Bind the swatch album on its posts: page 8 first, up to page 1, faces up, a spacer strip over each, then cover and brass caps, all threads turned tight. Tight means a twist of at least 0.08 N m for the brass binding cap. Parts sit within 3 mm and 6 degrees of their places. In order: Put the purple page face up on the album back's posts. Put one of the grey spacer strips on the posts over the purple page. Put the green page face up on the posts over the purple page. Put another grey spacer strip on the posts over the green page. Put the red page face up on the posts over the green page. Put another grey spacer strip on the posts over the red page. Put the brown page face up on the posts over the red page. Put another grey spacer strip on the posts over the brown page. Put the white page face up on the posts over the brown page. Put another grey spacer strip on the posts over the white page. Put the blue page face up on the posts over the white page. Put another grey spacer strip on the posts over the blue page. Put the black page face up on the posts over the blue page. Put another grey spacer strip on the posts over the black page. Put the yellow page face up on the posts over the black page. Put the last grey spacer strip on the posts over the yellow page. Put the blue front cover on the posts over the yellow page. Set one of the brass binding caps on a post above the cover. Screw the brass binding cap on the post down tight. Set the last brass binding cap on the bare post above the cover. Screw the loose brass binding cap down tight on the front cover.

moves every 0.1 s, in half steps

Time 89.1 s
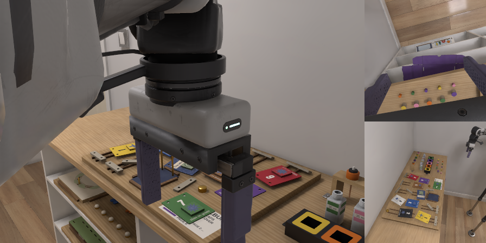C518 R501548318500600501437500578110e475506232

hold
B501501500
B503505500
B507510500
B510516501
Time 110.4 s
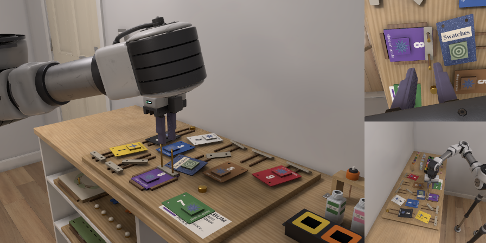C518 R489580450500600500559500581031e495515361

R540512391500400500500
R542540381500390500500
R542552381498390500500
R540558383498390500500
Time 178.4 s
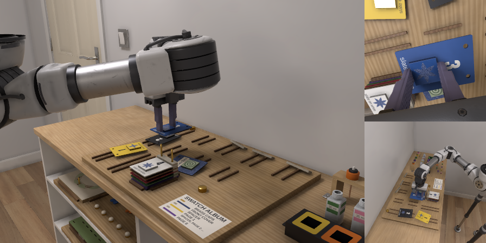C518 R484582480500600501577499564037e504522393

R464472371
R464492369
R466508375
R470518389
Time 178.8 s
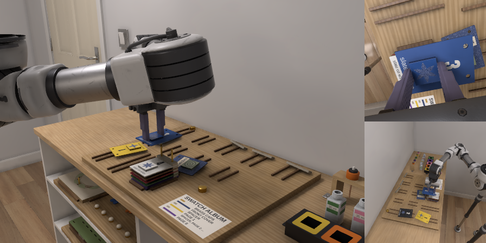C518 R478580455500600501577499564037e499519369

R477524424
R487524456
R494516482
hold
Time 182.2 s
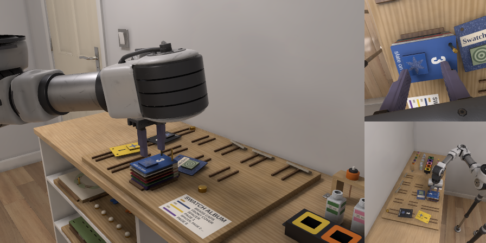C518 R480585451501600499570500571046e497523362

R604472584496440494500e526492581
R618490594496432492500e526500591
R622500598496430490500e524508592
R622512598498430490500
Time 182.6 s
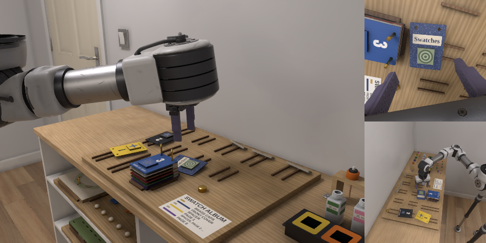C518 R503582468506600498533500594085e502522378

R622526600498430490500
R622546600500430490500
R622556602502430488500
R614560596504434490500
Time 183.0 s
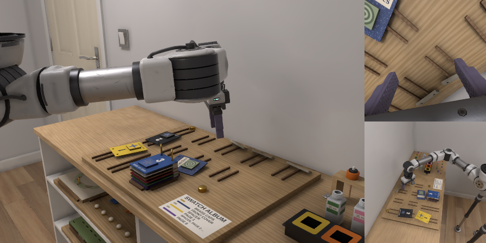C518 R527589488512599502485500599085e504528397

R600554584504442490500
R571538557502458492500
R541522533502476494500
R518510512502490496500
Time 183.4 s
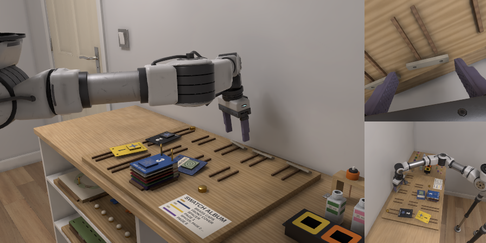C518 R541597501515599507456500590085e503533410

hold
hold
hold
R500510502498500502500
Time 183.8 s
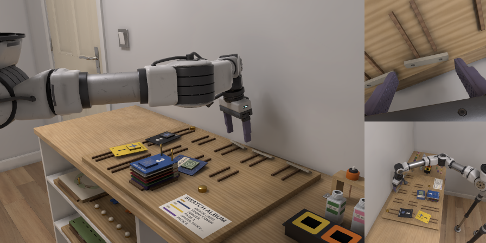C518 R542597501516598508455500589085e503533410

R500520504498500506500
R500530504498500508500
R502528504498502506500
R502524502
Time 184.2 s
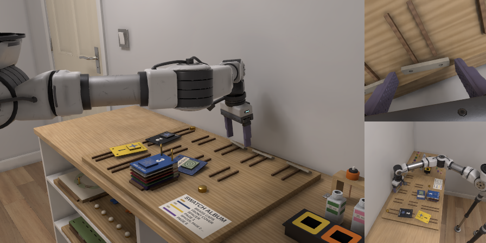C518 R542602502511599506455500589085e503536413

R502516502498500502460
R500508500500500500460
R500502500500500500460
hold
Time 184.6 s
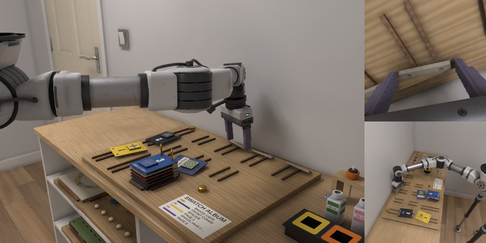C518 R542604502511599506455500589085e503537414

hold
R500500500500500500460
R500500500500500500490
R500496500500500500490
R500488500500500500490
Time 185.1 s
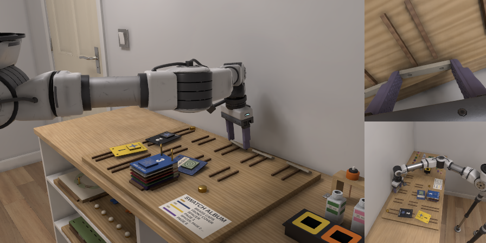C518 R543604502511599506455500589074e503537414

R496470496500508498500
R490450490502518496500
R474430476502544492500
R461418461502570490500
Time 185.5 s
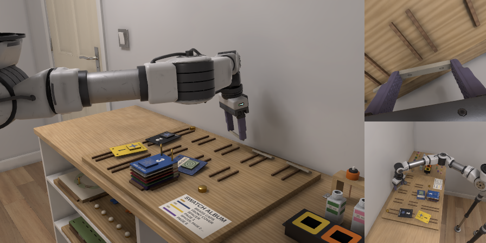C518 R539593499516599504475500597074e503532410

R447420451500590486500e501446458
R443432443498600484500
R439456439496604482500
R437474439492606484500
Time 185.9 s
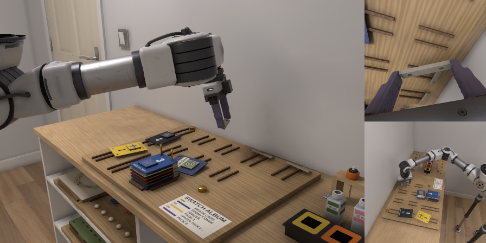C518 R528581488525596489542499591074e503521404

R433490437488606486500
R433496437486606488500e490458516
R431500437484604490500e488454516
R427498437482604492500e486450516
